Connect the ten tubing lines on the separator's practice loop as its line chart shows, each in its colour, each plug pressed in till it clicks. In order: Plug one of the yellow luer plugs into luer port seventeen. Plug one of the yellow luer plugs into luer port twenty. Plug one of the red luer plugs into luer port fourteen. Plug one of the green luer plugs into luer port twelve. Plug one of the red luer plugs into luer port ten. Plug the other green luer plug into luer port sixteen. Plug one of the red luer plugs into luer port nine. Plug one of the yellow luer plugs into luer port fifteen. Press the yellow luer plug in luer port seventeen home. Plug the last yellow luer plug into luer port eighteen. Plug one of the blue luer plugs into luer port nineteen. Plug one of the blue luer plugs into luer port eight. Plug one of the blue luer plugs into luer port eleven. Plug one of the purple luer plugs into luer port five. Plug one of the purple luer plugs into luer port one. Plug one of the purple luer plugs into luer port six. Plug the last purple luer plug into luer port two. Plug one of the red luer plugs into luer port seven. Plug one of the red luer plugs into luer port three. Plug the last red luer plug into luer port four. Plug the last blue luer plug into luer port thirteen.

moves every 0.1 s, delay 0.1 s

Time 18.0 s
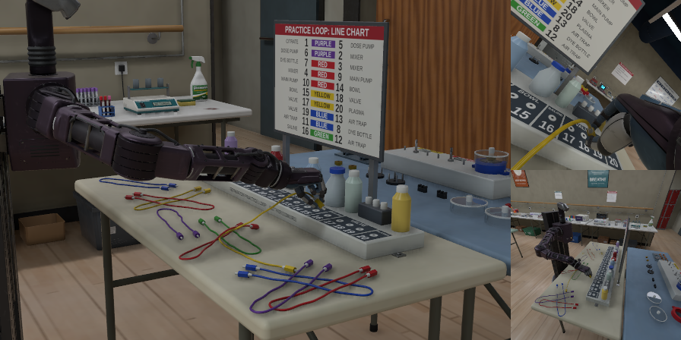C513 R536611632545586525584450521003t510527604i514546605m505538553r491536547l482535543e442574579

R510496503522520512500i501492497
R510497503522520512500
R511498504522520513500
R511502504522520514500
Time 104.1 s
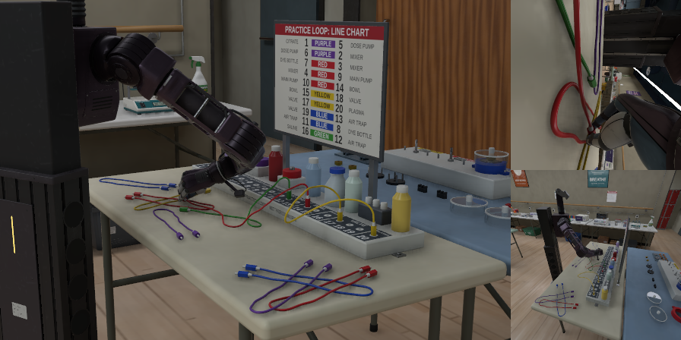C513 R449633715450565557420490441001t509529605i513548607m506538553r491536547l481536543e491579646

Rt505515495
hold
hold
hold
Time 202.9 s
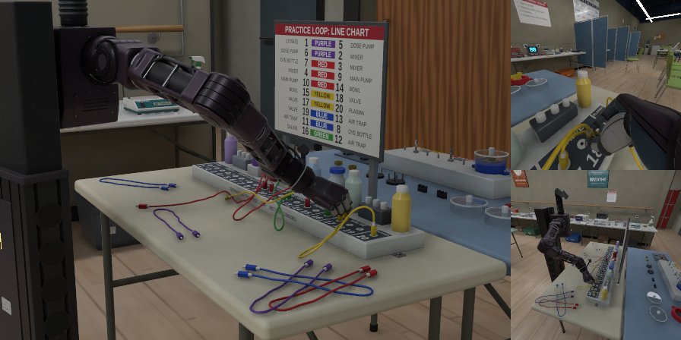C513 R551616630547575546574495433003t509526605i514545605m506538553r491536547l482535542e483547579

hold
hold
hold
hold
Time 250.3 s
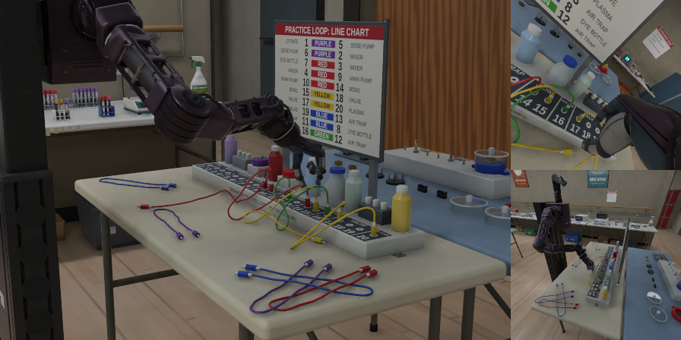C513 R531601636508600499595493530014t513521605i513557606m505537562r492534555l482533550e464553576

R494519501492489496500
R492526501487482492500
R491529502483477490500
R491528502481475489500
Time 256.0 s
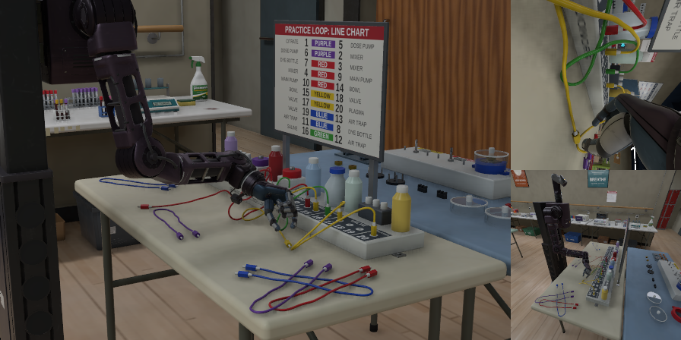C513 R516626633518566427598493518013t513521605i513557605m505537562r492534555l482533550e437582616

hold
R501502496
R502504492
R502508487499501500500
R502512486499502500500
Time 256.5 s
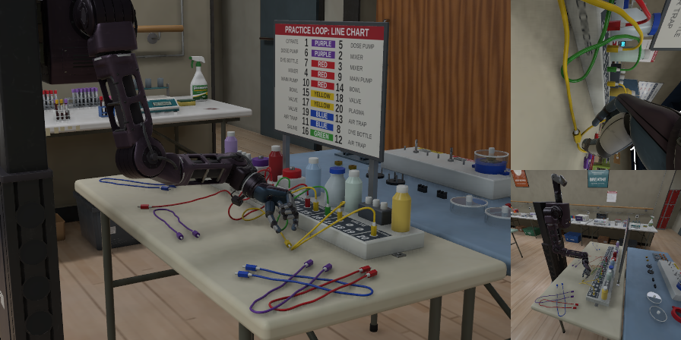C513 R517627631519566427598493518013t513521605i513557605m505537562r492534555l482533550e437582615

R502516490
R501517495
R500514499
R499508501
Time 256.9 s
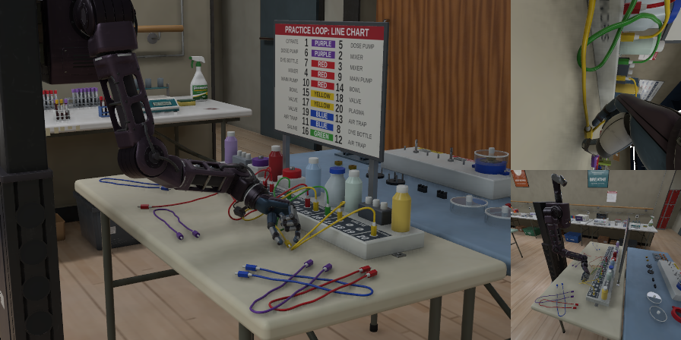C513 R518634627517565426598493517013t512521605i513557605m505537562r492534555l482533550e438582615

R499505501500500500500t502500500
Rt505500500
Ri500500501
Rt507500500
Ri500501501
Rt505505500i501495500
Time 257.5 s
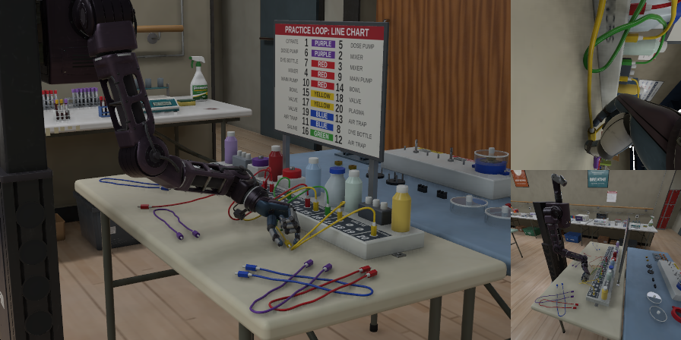C513 R518634628518565426598492517013t509521604i512557605m505537562r492534555l482533550e439582616

hold
Rt504505501i501494500
Rt504505500i501493499
Rt504505500i501492499
Rt504507500i501491499
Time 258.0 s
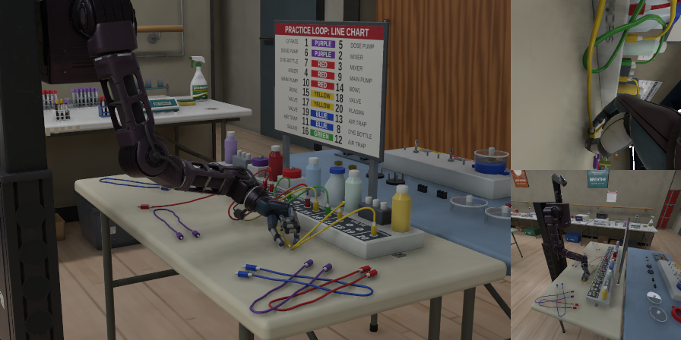C513 R518634628518565426598492517009t509524605i512555606m505537562r492534555l482533550e439582616

hold
Rt503506500i501490499
Rt503506500i502489499
Rt503505499i501491498
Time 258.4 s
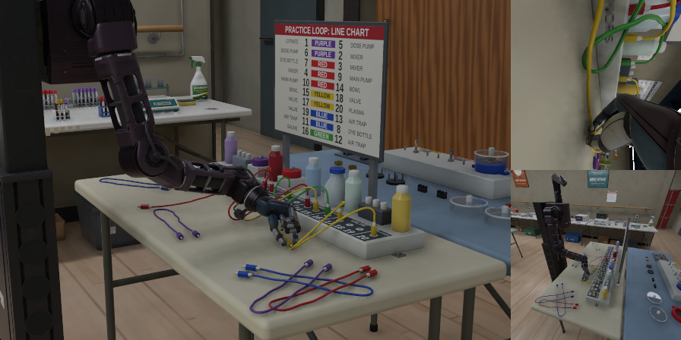C513 R518634628518565426598492517003t510529605i512553607m505537562r492534555l482533550e439582616

Rt504512496i503484494m500500498r500500499l500501499
Rt505518492i504477490m500500497r500500497l501500498
Rt505520492i505475489l501500498
Ri504475489m500500497l501500498
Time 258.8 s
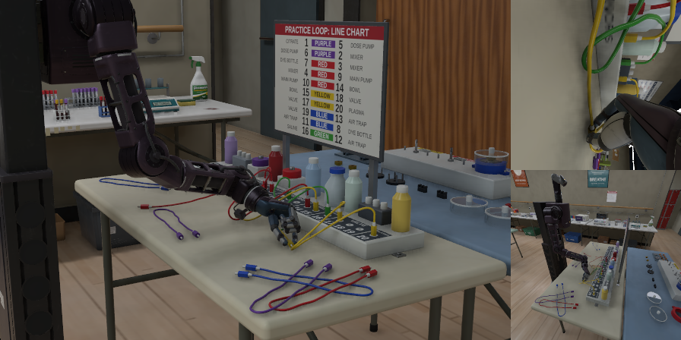C513 R518634628518565426598492517000t511532604i513552607m505537561r492534554l482533549e439582616

Rt503518493r500500498l501500498
Rm500500497r500500498l500500498
hold
R497503500m500500497r500500498l500500498
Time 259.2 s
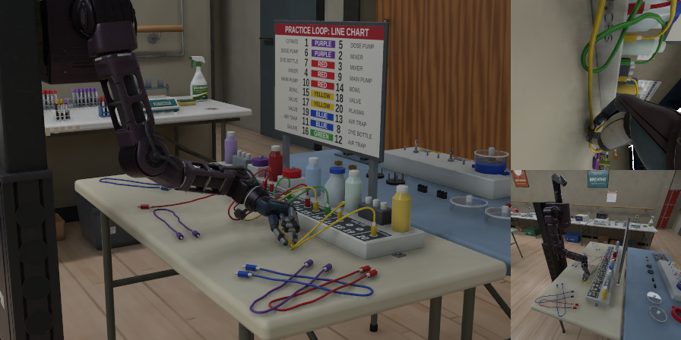C513 R518634628518565426598491517000t511532604i513551607m505537557r492534551l483533546e439582616

R497499500
R496492500t502518493m500500498r500500498l500501498
R493475500501500500500
R488459499503500497500t502517493i502480492m500501498r500501498
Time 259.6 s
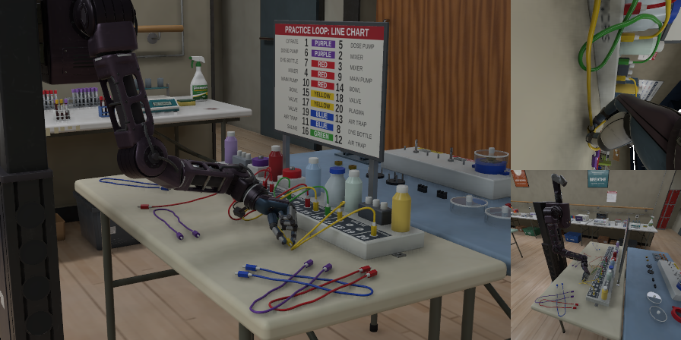C513 R517632627517565426598493517000t511531605i515550606m505537554r492534549l482533544e438582615

R482450499509499492500t503516494i501482493l500501499e470502481
R479449498514498487500t504518493i503481492e460501480
R477450497517496483500t504521492i504479492r499501499e457498476
R476451496519495480500t503522491i504478491e458494470
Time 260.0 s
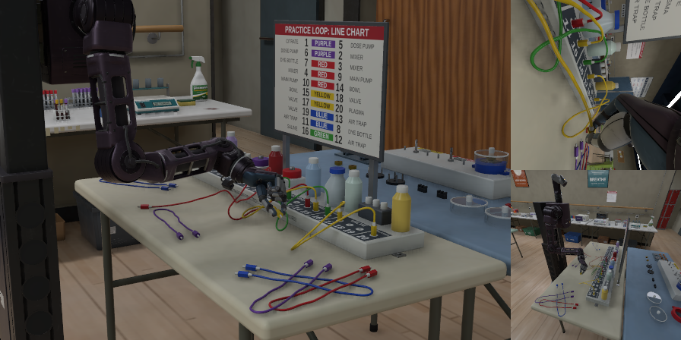C513 R511613627527572437596478517001t511530605i513549606m505538553r492535548l482535543e427583608

R476451496519494481500e462490467
R477449496520494483500r500501500e466487468
R483450497522494486500e475486469
R492454498525493489500e486486471
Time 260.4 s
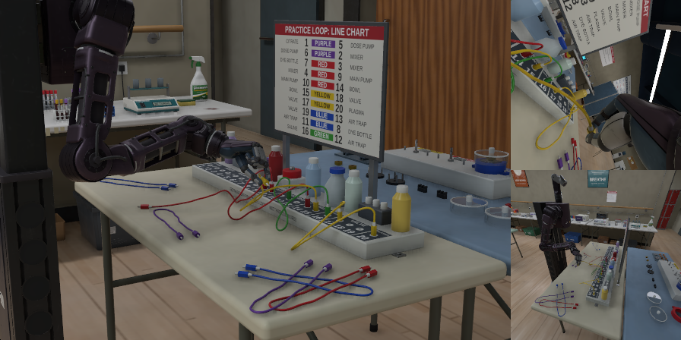C513 R502594626549577460587452514001t511530605i514549606m505538553r491536547l482535543e412579596

R504465499528493493500e499487472
R515477500529494497500t503519493i502481492
R527490500530495501500t502513495i501487495
R536497501530496503500t502512496i500488496
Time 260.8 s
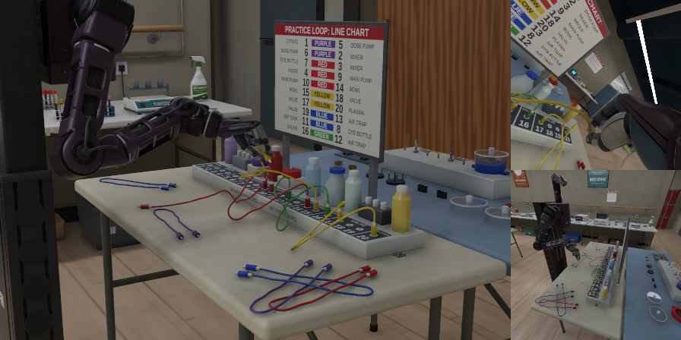C513 R505582627557582496582443501000t510530605i516549606m505538553r492536547l482535543e410574585

R544505501529498505500t503512496
R549510502527500506500t504515495i501486495
R553515503524502506500t504516494i502484494e542501506
R555518504522504507500t503518493i503482493e544501511
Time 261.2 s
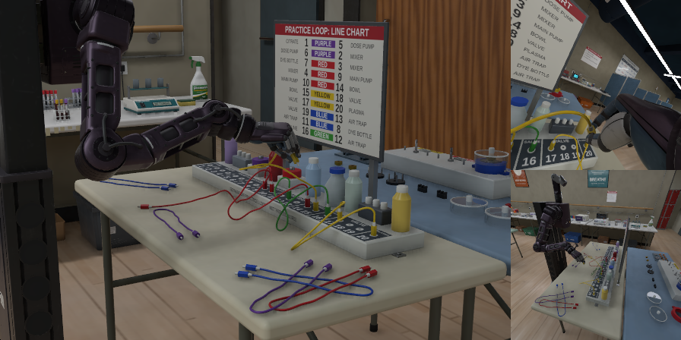C513 R523584628551581529586452482001t511530605i513549606m505538553r492536547l482535543e423573582

R554520504519506509500t504520492i504480492e546501516
R553523504517508512500t503522491i504478490e547500520
R549526503515510516500
R543531502514510519500
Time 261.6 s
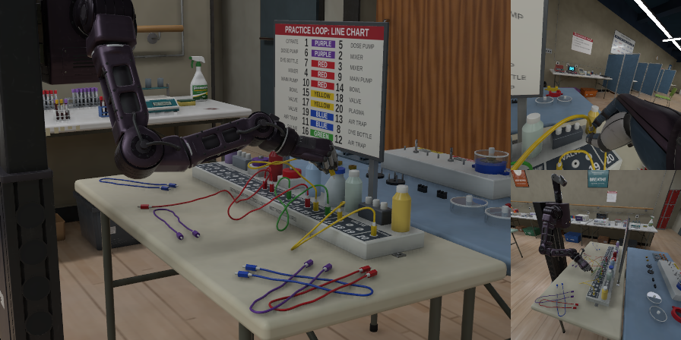C513 R544593630544578546589471464001t510530605i513549606m505538553r492536547l482535543e441574588

R532539500514510517500t504521492i503479491
R519546498512508512500
R503544498508506506500
R493535497t507522491
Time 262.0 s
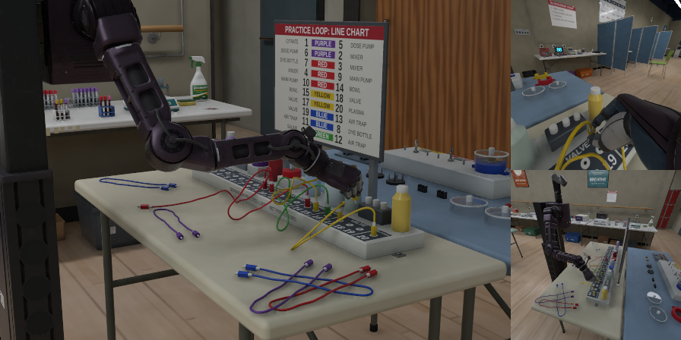C513 R555608630534576556587497451000t509530604i514548606m505538553r492536547l482535543e454572596

R490522498500501501500
R493511499t506521492i503478490
Rt505518493i503481492
R498502501t504513496i501486495
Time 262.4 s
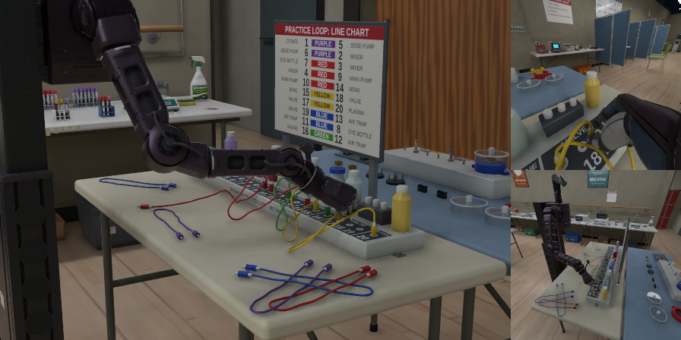C513 R553616629534576556586499449000t509530605i514548606m505538553r492536547l482535543e453574599

Rt504511497i502488496
R499500501
hold
hold
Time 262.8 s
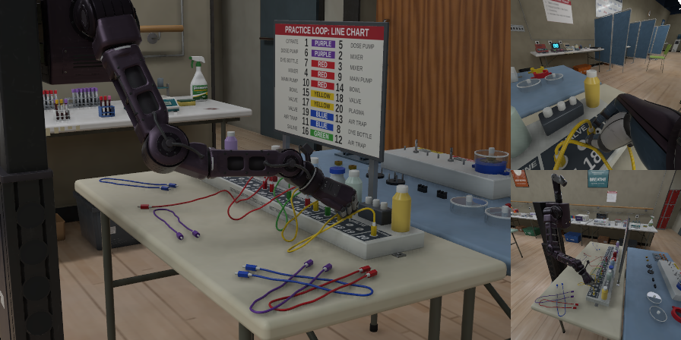C513 R552616629534576556586499449002t510529605i513548606m505538553r492536547l482535543e452574599

hold
R500496501t504516495i503485494
R500492502500500501500i503484494
R500490505501500503500t504517494
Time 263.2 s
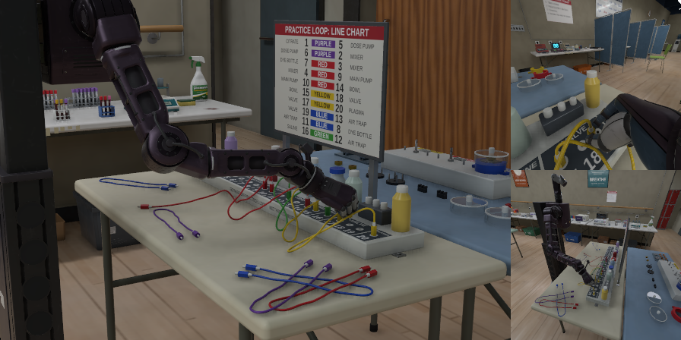C513 R553615629534576556586499449002t511529605i514548606m505538553r492536547l482535543e453574599

R501490508502500504500
R503496511502500504500
R503503512501500505500
R502511508501500505500
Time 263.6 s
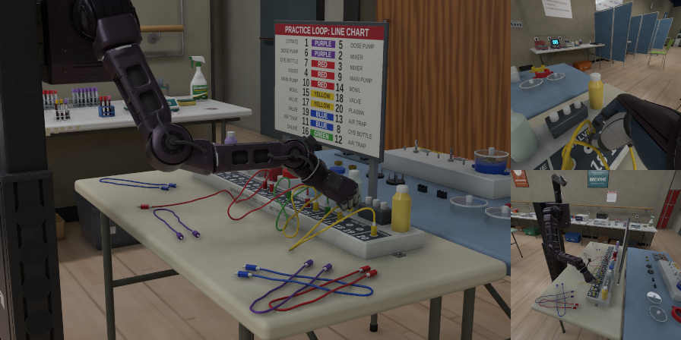C513 R553613632530576557586505449001t510530605i515548606m505538553r492536547l482535543e454573599

R501513504502500504500
R500512501501500503500
R499508501
R499504501
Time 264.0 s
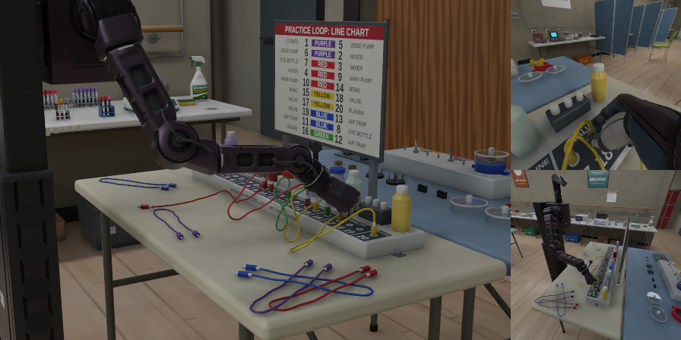C513 R554618633526577559586510449001t510530605i515548606m505538553r492536547l482535543e457573601

R499502501500500500500
hold
hold
hold
R499499501500500503500
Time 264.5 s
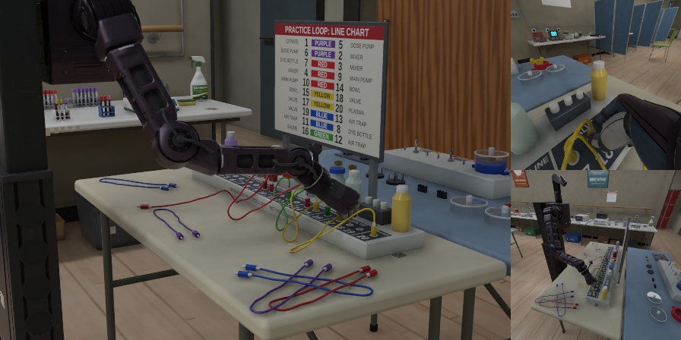C513 R554619633525577559586510450001t510530605i515548606m505538553r492536547l482535543e457572602

R499500501499500505500
R500501500499500505500
R500502500
R499503501
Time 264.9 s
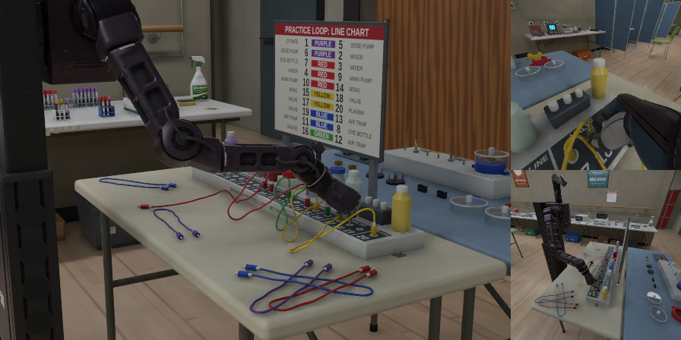C513 R554619633521579558585514449001t510530605i515548606m505538553r492536547l482535543e459572602

R499504501
R499504501t504518494i502482493
R499505501
R498506501t503521492i502479491
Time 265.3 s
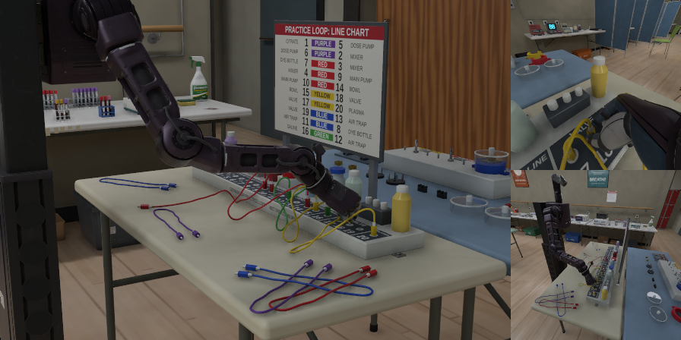C513 R554620633521578558585514449001t511530605i515548606m505538553r492536547l482535543e460571602

R498506501t504524490i502477489
R499507501t504527488i503474487
R500507502t505529487i504472485
R500508501t506532484i506470482
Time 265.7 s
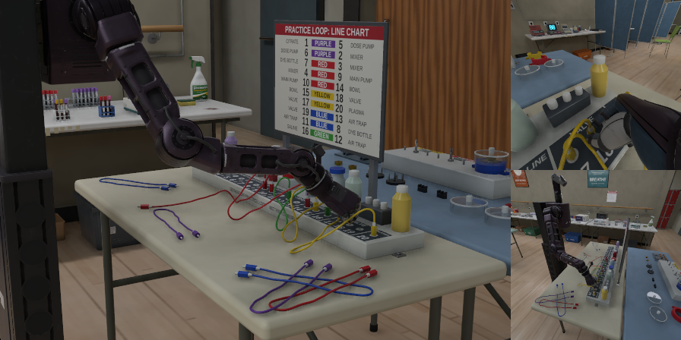C513 R554621633522578558585514450001t511529605i514547606m505538553r492536547l482535543e460571603

R499508499i506470483
R498508498
R496508499
R496509501
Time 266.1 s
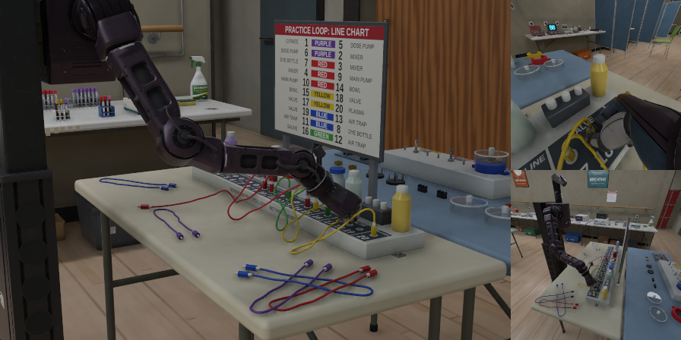C513 R554622633522578558585514450001t512529605i514547606m505538553r492536547l482535543e460571603

R497509503
hold
R498507502
hold
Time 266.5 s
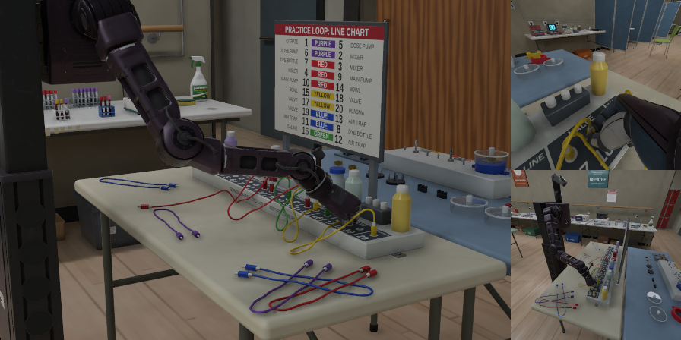C513 R554622633522578558585514449001t512529605i514547606m505538553r492536547l482535543e460572603

R498506501
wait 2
R498503501t504529486i506474486m500500501
R498500501t502515494i502487494m500499504r500500502l501499503
R498500501t501498499i500504499m500499507r500499503l501498506
R498499501t500492499i499510499m500499507r500498507
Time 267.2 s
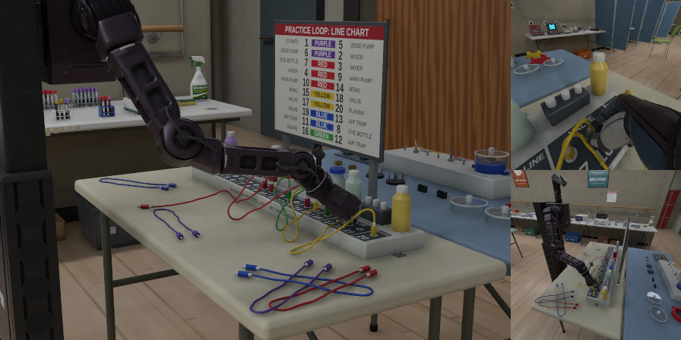C513 R554622633521578558585514450001t512529605i513547606m505538554r492536548l482534544e460572603

R497495498t500492500i499511500
R497488493t500492500i499509500m500499503
R496475483t501494500i500503500m500500502r500500502l500500501e494495476
R495463472501500499500e493491466
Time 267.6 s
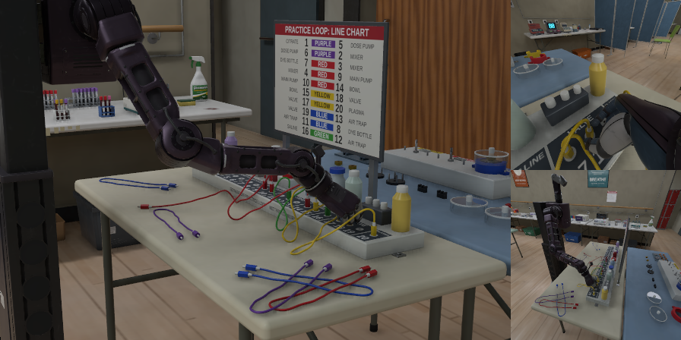C513 R553621632521579558585515449013t512522604i512558605m506536561r492534554l483533549e459572601

R497459461503502499500i500499500e493487461
R501461455506505500500t500501500
R504468451509509504500t500502500
R504475450510513509500t500503500
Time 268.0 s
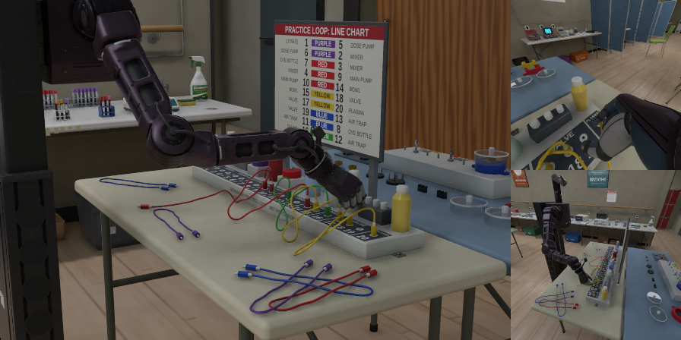C513 R552606618524576560583516447017t513518604i513558605m506537562r492534555l482533550e456567588

R497483453511516517500
R487488459511517523500
R476493466510516526500e504483481
R469495470507516527500e500477474
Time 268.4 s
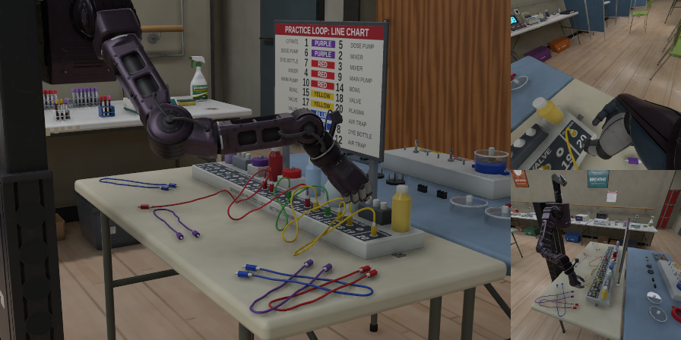C513 R551598600521571567566540436014t513521604i513558605m506537562r492534555l482533550e458561580

R463497474505516527500e498470467
R459498476503517528500e496464464
R456502479502517528500e496463467
R455503482501517528500e497462472
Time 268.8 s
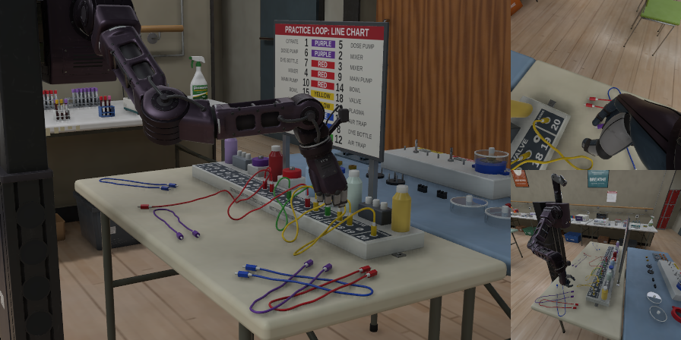C513 R538597589511572569531563429014t513521604i513558605m506537562r492534555l482533550e457550568

R453506484500517527500e498460475
R453507486500517526500e499462480
R454508488500517525500e500467485
R460507491500516522500e500473490
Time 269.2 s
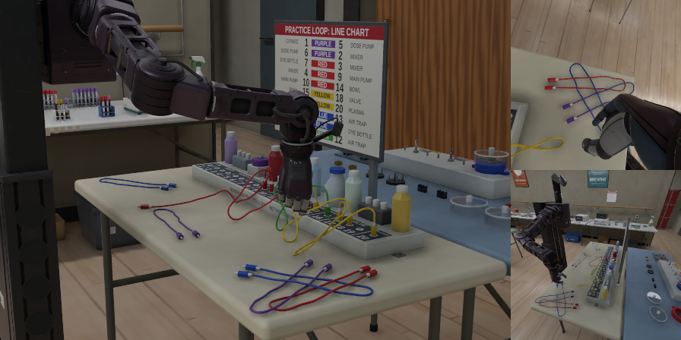C513 R520599582501573568490568427014t513521604i513558605m506537562r492534555l482533550e456535557

R471506494500511515500e502482494
R483504497500506509500e503490498
R492502499
hold
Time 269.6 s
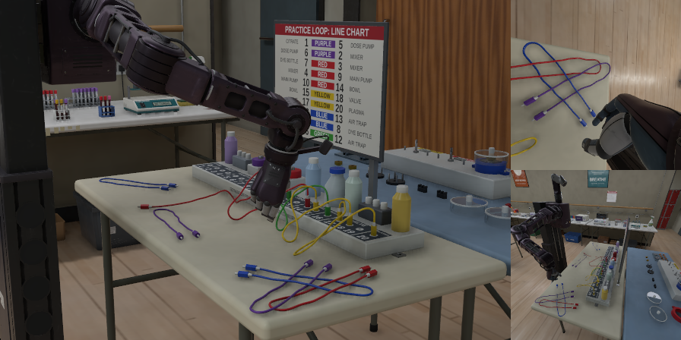C513 R508601579496573569464563431014t513521604i513558605m506537562r492534555l482533550e456527554

hold
hold
hold
B498498504
B494494513
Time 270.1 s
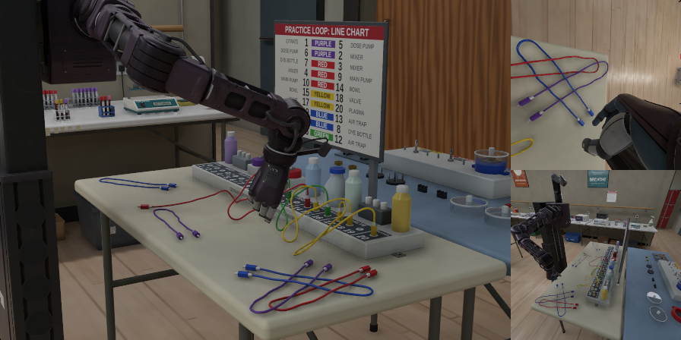C513 R507601579496573569463563431014t513521604i513558605m506537562r492534555l482533550e456527554

B489490523
R499500500 B484486533
B479481542
B475477550
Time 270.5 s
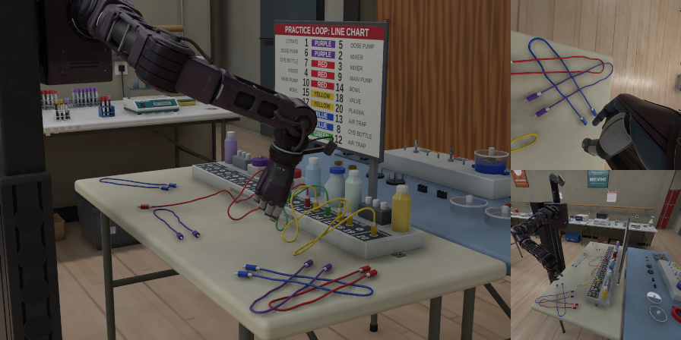C513 R510601582491573568468563429014t513521604i513558605m506537562r492534555l482533550e460527553

B473474557
B470471564
B467468571
B464465576
